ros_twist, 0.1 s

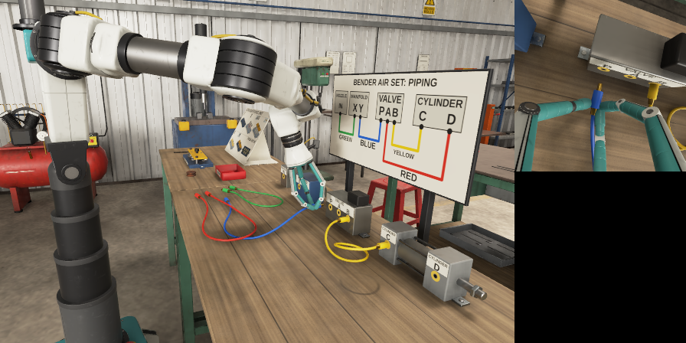R 602 -345 56, 29 -16 -94, -49 -87 0, 6, tips 0 -21 198, 6 1 200, -2 0 198. Camera -57 -1014 419, 54 80 -27, 83 -56 0

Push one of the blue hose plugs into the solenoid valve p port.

twist: {linear: {x: 0.005, y: 0.001, z: -0.003}, angular: {x: 0.02, y: 0.00, z: -0.02}}
gripper: {position: 0.021}
thumb: {thumb_x: 0.000, thumb_y: 0.000, thumb_z: 0.000}
index: {index_x: 0.000, index_y: 0.000, index_z: 0.000}
middle: {middle_x: -0.010, middle_y: 0.004, middle_z: 0.005}
